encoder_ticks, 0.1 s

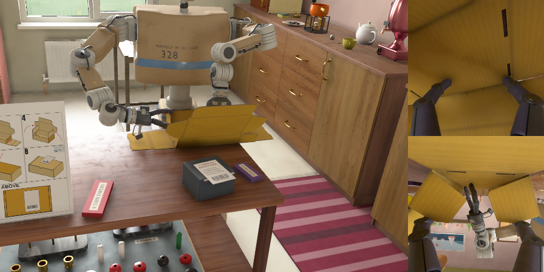R joints 77 32 -97 60 -11 64 -30, 485 -79 882, -11 98 -15, -99 -11 0, 126, tips 0 -82 140, 0 75 143. L joints 104 4 -106 78 -69 -2 64, 500 75 818, 30 -7 -95, 19 98 -1, 98, tips 0 60 146, 0 -55 146. Torso joints 390. Base. Camera 1841 -256 1497, -88 19 -44, 18 98 6
2925,2408,944,2733,1928,2778,1703,126,0,-82,140,0,75,143,3227,2092,843,2934,1265,2020,2779,98,0,60,146,0,-55,146,390,0,0,2048

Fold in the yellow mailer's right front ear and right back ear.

2922,2410,942,2728,1930,2783,1698,110,0,-64,149,0,54,151,3218,2089,837,2929,1271,2018,2773,98,0,58,147,0,-57,147,390,0,0,2048
